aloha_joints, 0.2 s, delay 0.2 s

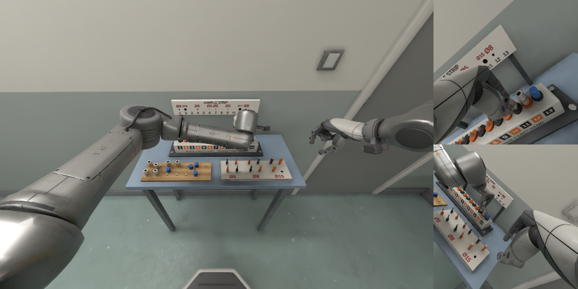R joints 17 108 -21 121 -91 29 -162, 510 -359 231, 19 7 -98, 92 34 21, 17, tips 15 28 134, 17 73 135, 7 47 80, -11 44 72. L joints 83 17 -89 85 33 -75 100, 726 -125 113, 21 1 -98, -98 0 -21, 6, tips 16 -34 134, 17 -64 135, 7 -49 67, -12 -47 60. Torso joints 723. Base. Head 0 43. Camera 138 -3 594, 72 0 -69, 0 -100 0
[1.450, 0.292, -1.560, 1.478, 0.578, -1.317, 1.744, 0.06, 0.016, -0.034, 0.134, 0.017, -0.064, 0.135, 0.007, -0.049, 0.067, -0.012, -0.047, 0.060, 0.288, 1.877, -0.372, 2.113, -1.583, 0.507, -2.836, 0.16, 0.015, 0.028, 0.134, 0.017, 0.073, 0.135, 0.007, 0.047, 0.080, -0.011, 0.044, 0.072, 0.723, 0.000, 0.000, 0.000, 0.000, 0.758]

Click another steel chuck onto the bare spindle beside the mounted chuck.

[1.464, 0.279, -1.514, 1.412, 0.729, -1.290, 1.638, 0.00, 0.016, -0.044, 0.131, 0.019, -0.054, 0.132, 0.007, -0.049, 0.067, -0.012, -0.047, 0.060, 0.288, 1.878, -0.371, 2.113, -1.584, 0.506, -2.834, 0.16, 0.015, 0.028, 0.134, 0.016, 0.074, 0.135, 0.006, 0.047, 0.080, -0.011, 0.044, 0.072, 0.723, 0.000, 0.000, 0.000, -0.001, 0.756]
